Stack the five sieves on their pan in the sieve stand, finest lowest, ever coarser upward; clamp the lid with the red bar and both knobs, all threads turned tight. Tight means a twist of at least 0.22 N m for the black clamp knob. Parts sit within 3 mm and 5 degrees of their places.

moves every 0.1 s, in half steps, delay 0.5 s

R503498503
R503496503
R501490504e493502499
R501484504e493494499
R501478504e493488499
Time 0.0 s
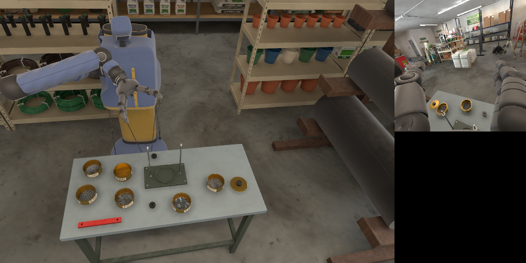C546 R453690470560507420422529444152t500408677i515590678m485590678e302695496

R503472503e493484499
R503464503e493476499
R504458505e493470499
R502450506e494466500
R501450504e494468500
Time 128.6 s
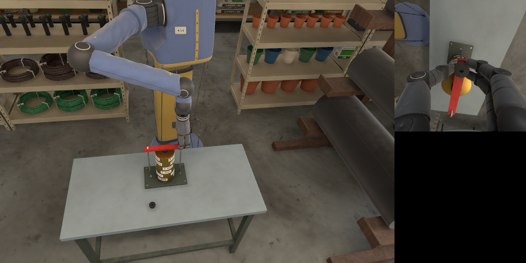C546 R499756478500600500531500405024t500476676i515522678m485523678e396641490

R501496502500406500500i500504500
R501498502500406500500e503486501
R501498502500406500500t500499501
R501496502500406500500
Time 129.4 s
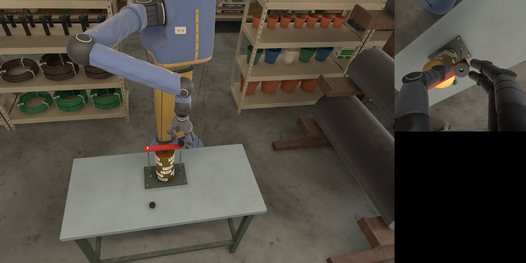C546 R498756477500600500597500474040t500468676i515531678m485531678e397634490

R504496500500408500500
R503498503500410500500e509484501
R503496501500412500500
R503496501500412500500e502502499
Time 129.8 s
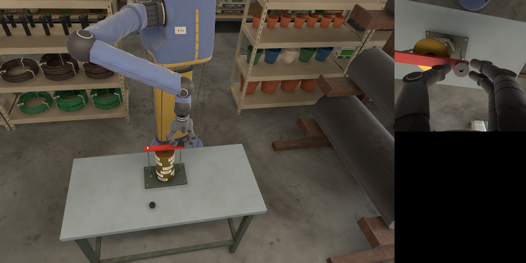C546 R498756477500600500590500544041t500468677i515531678m485531678e398630491

R503496503500410500500
R503498503499408498500
R505496502499406498500e507484501
R504498505500404500500
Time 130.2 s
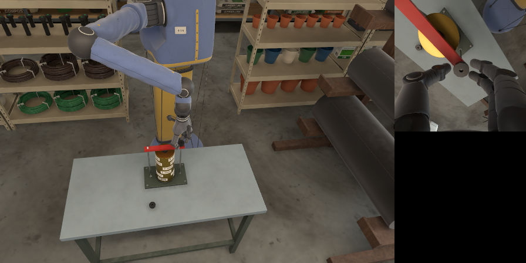C546 R498756476500600500540500592041t500468677i515531678m485531678e401626491

R504496505500402500500
R504496505500402500500e512480502
R502496506500402500500
R504496505500402500500
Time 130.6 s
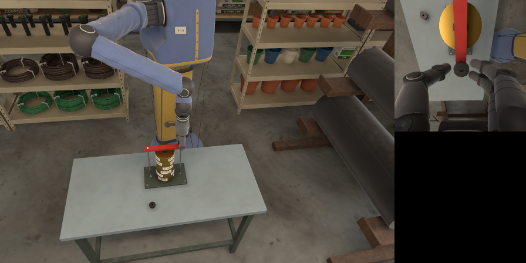C546 R499756476500600500472500596041t500468677i515531678m485531678e401624491

R502498506500404500500e512482502
R502498506500404500500
R502496506500402500500
R500496506502402499500e508480503
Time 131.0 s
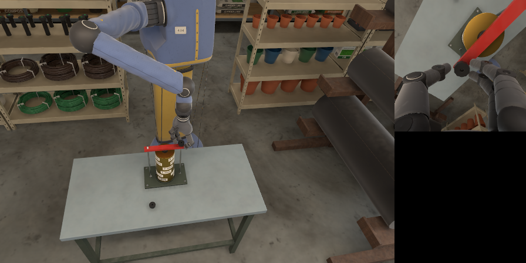C546 R499756477500600500414500551041t500468677i515531678m485531678e404619491

R500498506502404499500
R500496504499404498500e509478505
R500496504499402498500
R500496504500416500500
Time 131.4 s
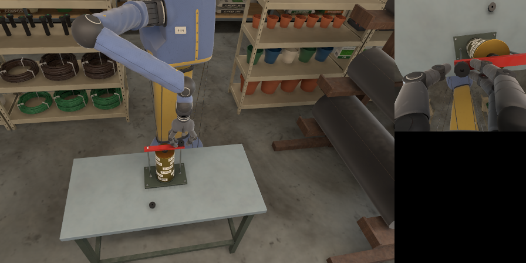C546 R499756477500600500402500479041t500468677i515531678m485531678e407615492

R501496504500454500500
R501498504500486500500
hold
hold
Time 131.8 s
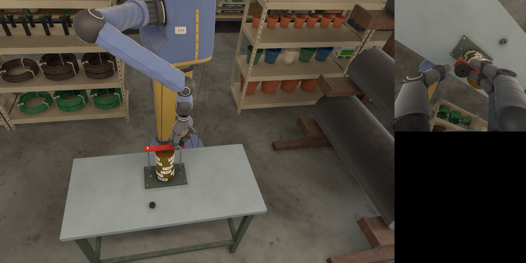C546 R499756478500600500442500418041t500468677i515531678m485531678e410609493

R501496502500502500500t500507500i500494500m500494500
R501496504500504500500t500513500i500488500m500488500e490520496
R501496504500510500500t500513500i500488500m500488500e483530494
R501498502500520500500t500501499i500497500m500499499e483532494
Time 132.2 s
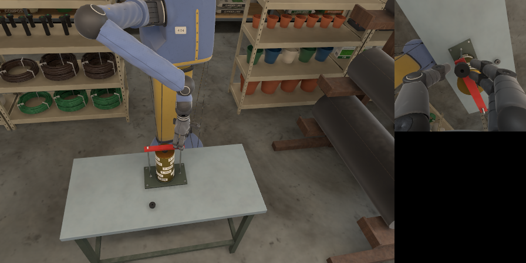C546 R499756478500600500470500405041t500468677i515531678m485531678e410608493

R503498503500548500500t500505497i500498498m500495497
R503498503498580501500t500515493i500491496m500488495
R503498501498596501500t500524489i500484493m500481493
R503496501500598500500t500522490e490526496
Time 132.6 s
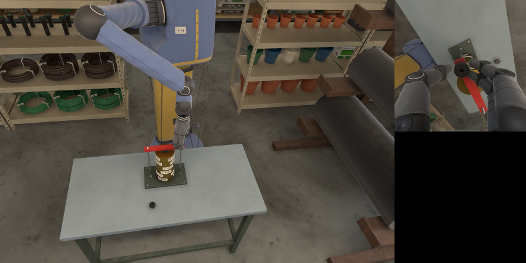C546 R499756478500600500468500405027t500476677i515524678m485526679e408611493

R501496502500596500500t500523490i500482494m500480493
R501496502500596500500i500483494
R501496502500598500500e490524497
R499496503501598502500
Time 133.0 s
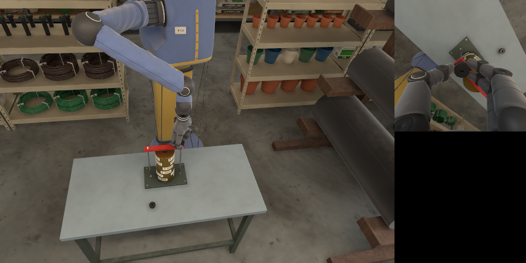C546 R499756477500600500430500429023t500478676i515523677m485525678e405617492

R500494504501596502500
R500494504498596501500e488524498
R500494504498598501500
R500494504500594500500
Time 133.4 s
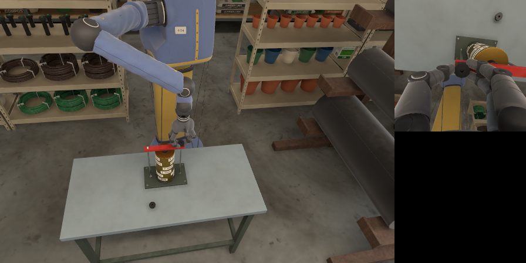C546 R499756477500600500400500496022t500479675i515522677m485524678e403621491

R500494504500590500500e496506500
R500494504500588500500e498498501
R500494506500590500500
R500494506500592500500e491520499
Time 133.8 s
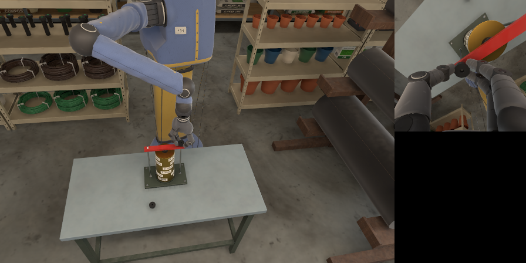C546 R499756476500600500424500564022t500479675i515522677m485524678e401626491

R500494506501592502500
R502494506501592502500
R502494506500592500500e489520500
R502494506500594500500
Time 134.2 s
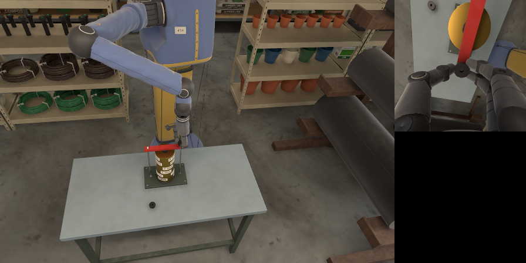C546 R498756476500600500483500599022t500478676i515522677m485524677e399628491

R502494506500594500500e496520500
R502494506498594501500
R504494505498594501500e496514500
R504494505500594500500
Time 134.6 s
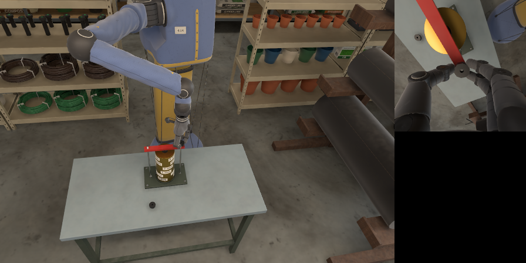C546 R498756476500600500551500586022t500478676i515522677m485524677e398632491

R504494505500592500500
R504494505500592500500e496516500
R503494503500594500500
R503494503500594500500
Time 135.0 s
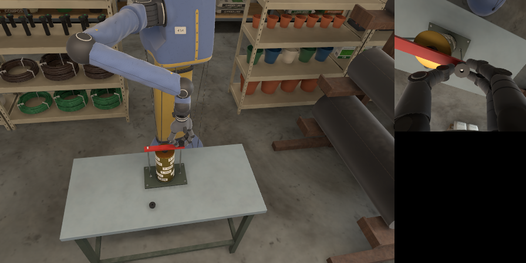C546 R498757477500600500595500531022t500478676i515522677m485524677e397635490

R503494503500592500500e494516500
R503494503498594501500
R503494503498586501500
R503494501500550500500
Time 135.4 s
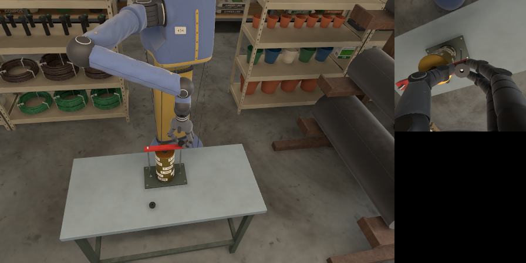C546 R498756478500600500592500462022t500478676i515522677m485524677e396639490

R501494502e496496501
Re498494501
hold
hold
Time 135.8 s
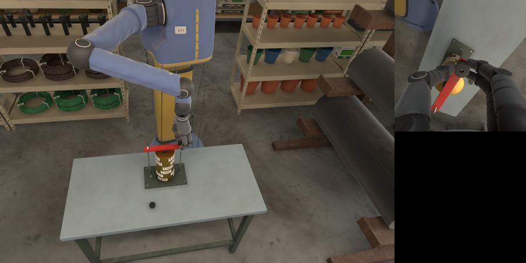C546 R498757478500600500545500411022t500478676i515522677m485524677e395642490

Rt500516494i500488496m500487496e503492501
R501494502500496500500t500505498i500496499m500496499e503482501
R501494502500490500500t500499500i500501500m500501500e503480501
R501494502500480500500t500498500i500502500m500502500e503478501
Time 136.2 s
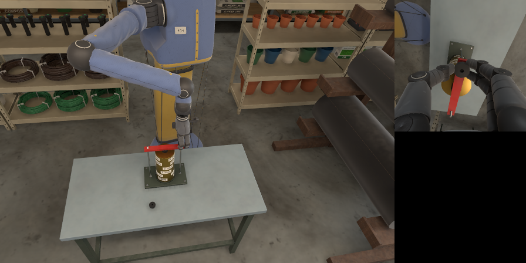C546 R499757478500600500532500405022t500478676i515522677m485524677e395642490

R499494503500450500500t500497500i500503500m500503500
R499496503500420500500t500496500i500504500m500504500e503486501
R499498503500408500500t500492500i500507500m500507500
R501498502500406500500t500494500i500505500m500504500e504486500
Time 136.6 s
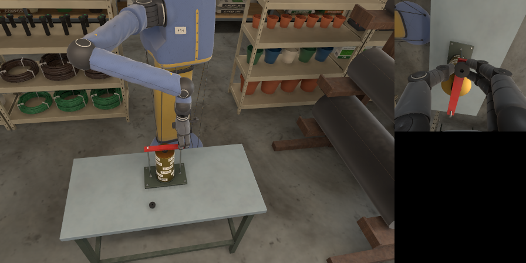C546 R499756478500600501534500406024t500477676i515522677m485525678e396639490

R501496502500406500500m500502500
R500496500500406500500m500499500
R500498500499406498500e499486503
R501496502499406498500
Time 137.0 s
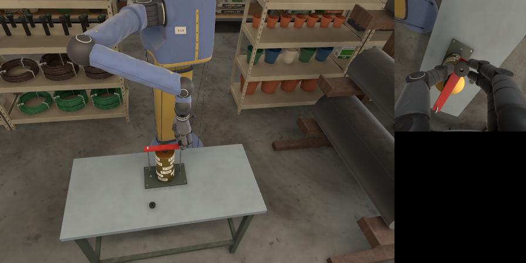C546 R498756478500600501571500430032t500473676i515526678m485528678e397635490

R501496502500406500500
R503496501500408500500e509484501
R503498501500410500500
R503496501500412500500
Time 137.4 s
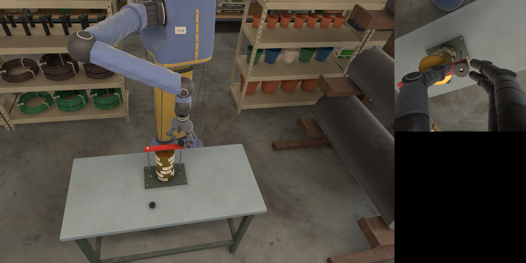C546 R498756477500600500600500494041t500468676i515530678m485531678e398631491

R503496501500412500500
R503496501500408500500
R503498503500406500500
R503498503499406498500
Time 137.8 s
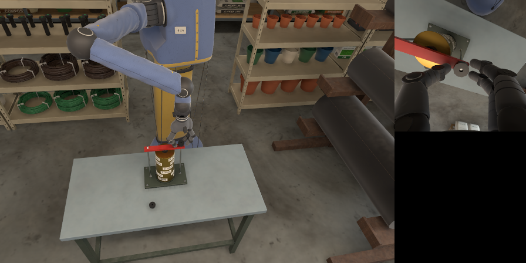C546 R498756477500600500579500561040t500468676i515530678m485531678e400627491

R503496503499406498500
R503496503500406500500e509482501
R506496504500406500500
R506498504500406500500e513480501
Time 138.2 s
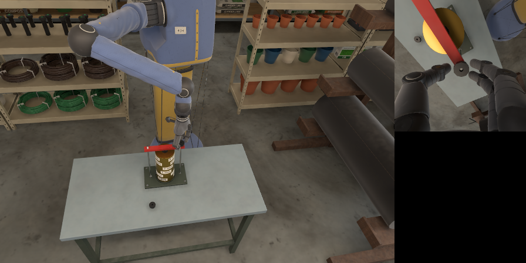C546 R498756476500600501522499598040t500468676i515530678m485531678e401625491

R504498505500406500500
R501496504499408498500
R502496506499406498500e508482503
R500496506500406500500
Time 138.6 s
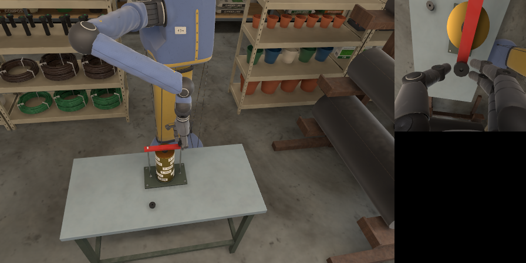C546 R499756476500600501452499588040t500468676i515530678m485531678e403621491

R502496506500406500500e514478503
R502498506500406500500
R502496506500406500500
R502496506500406500500e514480503
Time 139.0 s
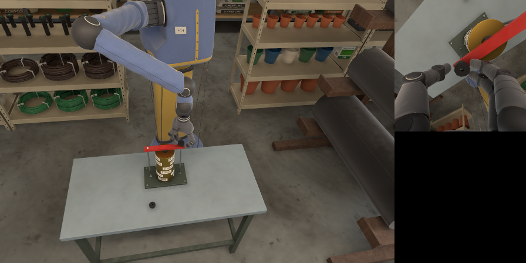C546 R499756477500600500406500534040t500468676i515530678m485531678e406616492

R500498504500406500500
R500496504499408498500
R498496505502406499500e510480504
R500496504500432500500
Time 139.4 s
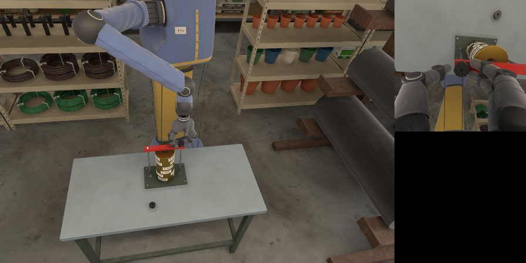C546 R499756477500600500407500463040t500468676i515530678m485531678e409611493

R503496503500470500500
R501498504
hold
hold
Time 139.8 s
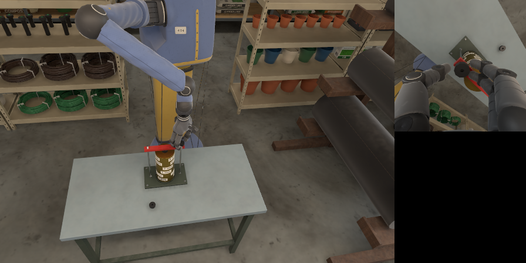C546 R499756478500600500454500411040t500468676i515530678m485531678e412606494

Rt500508500i500492500m500491500
R501498504500504500500t500511500i500489500m500488500e490518496
R501498504500508500500t500511500i500489500m500488500e483528494
R501496504500510500500t500501500i500501500m500498499e483530494
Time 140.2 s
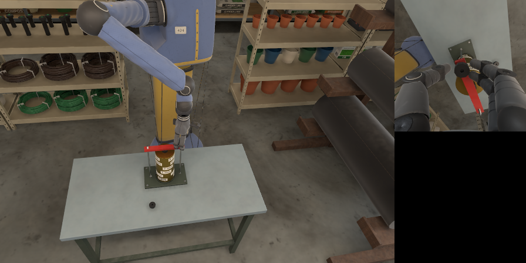C546 R499756478500600500476500403040t500468676i515530678m485531678e413604494

R501496504500534500500t500504497i500497498m500493497
R503498503500568500500t500514493i500490495m500487494
R503498503498588501500t500520491i500484494m500482493
R505496502498594501500t500521491i500484494m500482493
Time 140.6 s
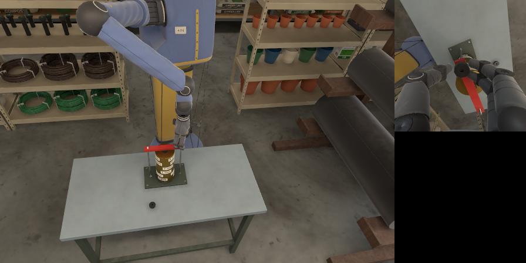C546 R499756478500600500473500404027t500476676i515523678m485526679e411607494

R503494501500594500500t500520492m500483494e490524496
R503494501500594500500t500520492i500483494m500481494
R503496501500594500500
R501494502500594500500e486526497
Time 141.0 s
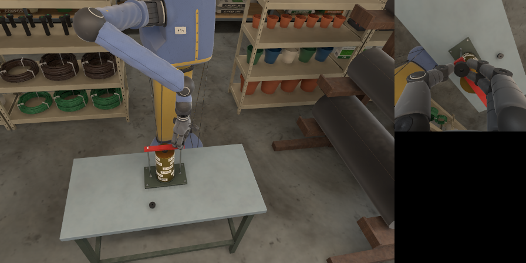C546 R499756477500600501441501419023t500477675i515522677m485524678e408613492

R501494502498594501500
R501496502498594501500
R501494502500594500500e488522498
R501494504500594500500
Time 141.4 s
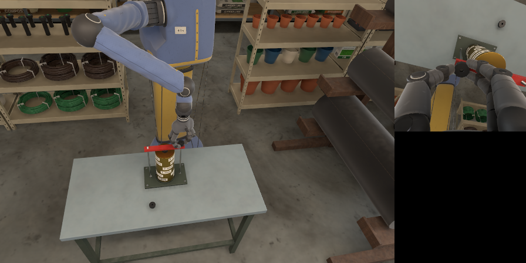C546 R499756477500600500402500479022t500478675i515522677m485524677e405618491

R501496504501594502500
R500494504501594502500e490522497
R500494504498594501500
R500494504498590501500e494510500
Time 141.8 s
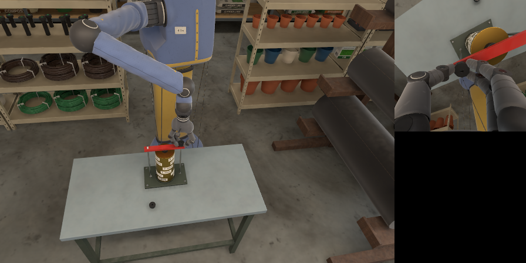C546 R499756476500600500413500549022t500478675i515522677m485523678e402622491

R500494504500586500500e496500501
R501494504500588500500
R501494504500592500500e491518499
R500494504500594500500
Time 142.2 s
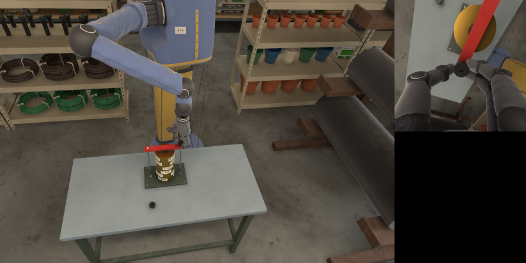C546 R498756476500600500467500594022t500478675i515522677m485523678e400627491

R502494506501594502500
R502494506501594502500e493516499
R502494506500594500500
R502494506498596501500
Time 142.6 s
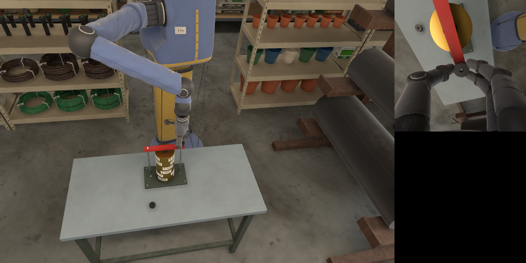C546 R498756476500600500533500594022t500478675i515521677m485523678e399628491

R502494506500596500500e496518500
R502494506500594500500
R502494506500594500500
R502494506500594500500e494518500
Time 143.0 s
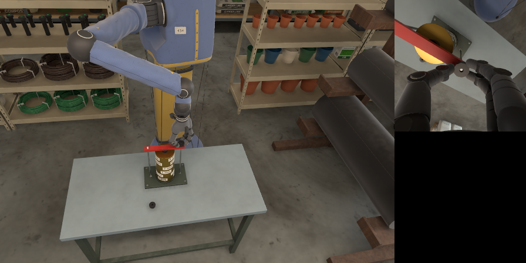C546 R498756477500600500587500549022t500477675i515521677m485523678e398632491

R502494506500592500500
R504494505500594500500
R504494505500594500500e496518500
R503494503500582500500
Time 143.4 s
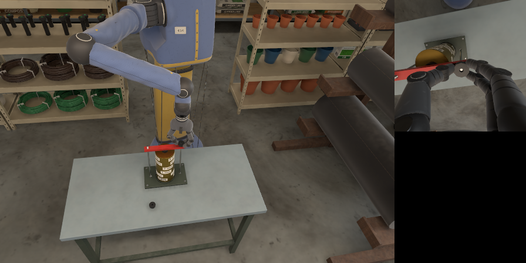C546 R498756477500600500598500478022t500477675i515521677m485523678e396636490

R501494504500546500500
hold
Rt500518493i500487496m500485495
Rt500514495i500490497m500489496
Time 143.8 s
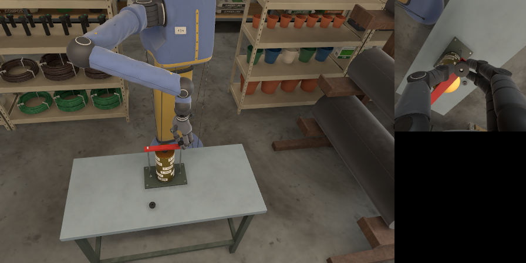C546 R498757478500600500559500419022t500477675i515521677m485523678e396640490

hold
Ri500489496m500488496
hold
R500492504
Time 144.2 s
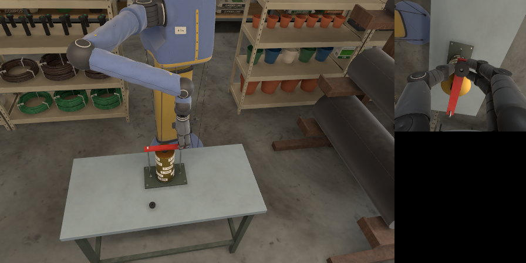C546 R499757478500600500533500406022t500477675i515521677m485523678e396641490

hold
Rt500516493i500487495m500486495
Rt500519492i500485494m500484494
Ri500485495
Rt500508497i500493498m500493498e504488500
R501492504500498500500t500499500i500501500m500501500e504482500
R501492504500492500500t500498500i500502500m500502500e509474501
R501494504500486500500t500497500i500503500m500503500e509478501
R499496503500462500500t500496500i500503500m500503500
R499496503500430500500t500494501i500506500m500505500e501482502
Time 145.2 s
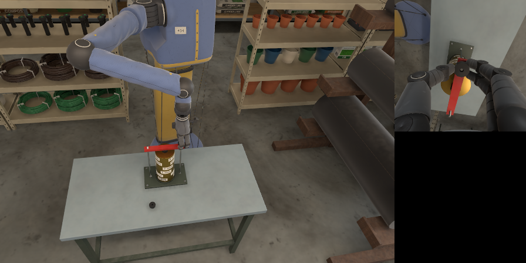C546 R498756478501600500533500406023t500478675i515522677m485524678e395640490

R499498503500412500500t500494501m500505500
R500496500500408500500m500503500
R500498500500408500500e503488501
R501496502500408500500
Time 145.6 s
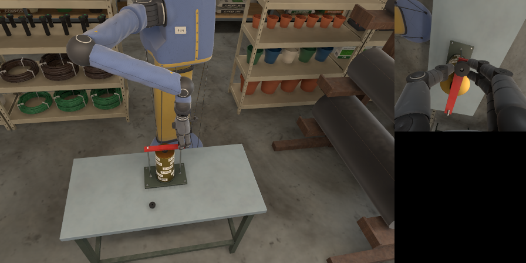C546 R498756478500600500542500409029t500475676i515525678m485527678e397635490

R501496502500408500500t500499500e503484501
R501496502500408500500
R501498502500408500500e503484501
R503498501500408500500
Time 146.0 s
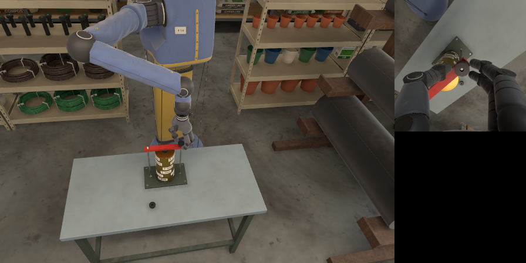C546 R498756477500600500589500455040t500469677i515531678m485531678e398631491

R502496499500412500500e500500500
R503496501500414500500
R503496501499412498500
R504496500499408498500e503488501
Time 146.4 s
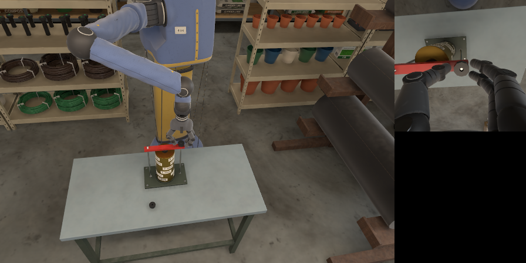C546 R498756477500600500597500523041t500468677i515531678m485531678e399627491

R503498503500406500500
R503498503500406500500e513482501
R505496502500404500500
R503496503500404500500
